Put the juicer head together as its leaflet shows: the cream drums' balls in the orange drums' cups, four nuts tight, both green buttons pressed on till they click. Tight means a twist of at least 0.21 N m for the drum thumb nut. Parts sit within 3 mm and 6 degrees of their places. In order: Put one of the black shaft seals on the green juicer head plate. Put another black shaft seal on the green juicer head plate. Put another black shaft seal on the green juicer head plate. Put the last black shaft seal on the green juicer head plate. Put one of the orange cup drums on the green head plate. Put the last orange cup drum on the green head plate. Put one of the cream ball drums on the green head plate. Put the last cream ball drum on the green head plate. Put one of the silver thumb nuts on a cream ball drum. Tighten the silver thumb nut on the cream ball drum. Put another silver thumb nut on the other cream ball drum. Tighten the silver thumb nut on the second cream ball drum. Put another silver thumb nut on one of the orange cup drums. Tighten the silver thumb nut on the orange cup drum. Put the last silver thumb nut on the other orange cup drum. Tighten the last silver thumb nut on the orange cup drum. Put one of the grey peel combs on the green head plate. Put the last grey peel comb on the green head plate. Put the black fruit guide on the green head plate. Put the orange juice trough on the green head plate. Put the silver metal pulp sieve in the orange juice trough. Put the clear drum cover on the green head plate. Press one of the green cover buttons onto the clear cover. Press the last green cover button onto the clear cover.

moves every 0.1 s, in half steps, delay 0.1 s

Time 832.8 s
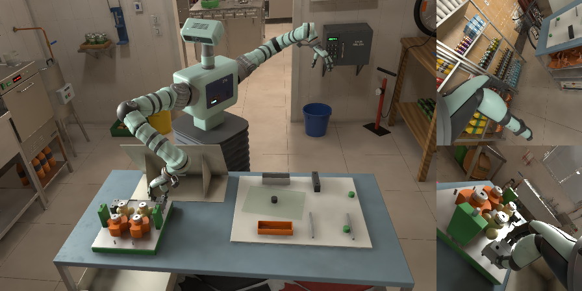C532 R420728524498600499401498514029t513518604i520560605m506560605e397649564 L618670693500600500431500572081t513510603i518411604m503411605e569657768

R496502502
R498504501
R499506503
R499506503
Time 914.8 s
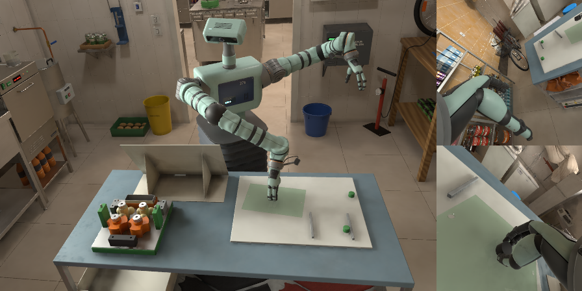C532 R535741532500600500454500411020t513523604i520556605m506555605e482663572 L640670632500600500464500593081t513510603i518411604m503411605e623657720

R498482501t501516495i498492498m499492497
hold
Rt501517495i499491498m500492497
hold
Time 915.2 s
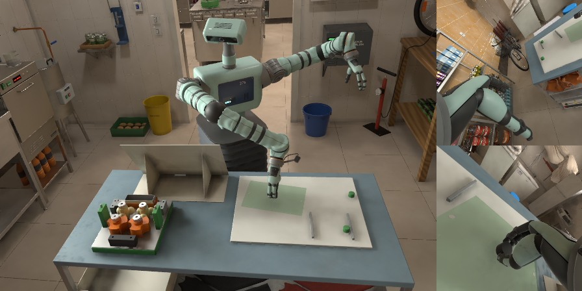C532 R535738532500600500455500411019t513523604i520556605m505554605e481661572 L640670632500600500464500593081t513510603i518411604m503411605e623657720

R494492502
R480478497
R461462487e462474485
R437456477500498500500e438468479
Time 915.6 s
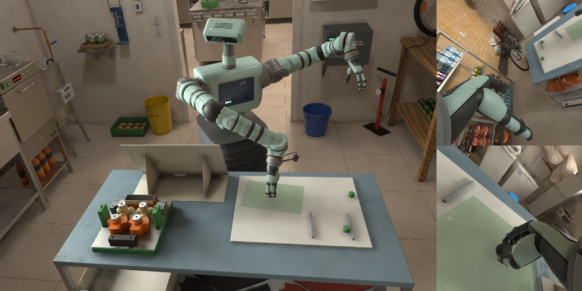C532 R533736531500600500455500411019t512523604i521555605m505554605e480659571 L640670632500600500464500593081t513510603i518411604m503411605e623657720

R415458469500496500500
R405462464
R400464464500498500500
R398466465500496500500
